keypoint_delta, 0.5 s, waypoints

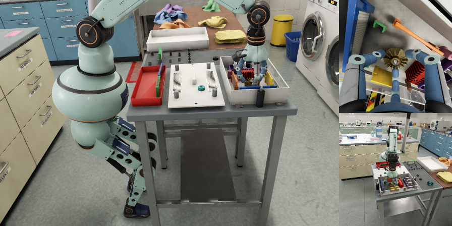R 285 484 948, 0 100 0, 4 0 100, 51, tips 0 -34 147, 29 17 146, -29 17 146. Base. Camera 513, -4 54 84, 100 7 0

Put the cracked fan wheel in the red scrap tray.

R490440500501500515499500485t500510497i487493496m512492496 B499500500
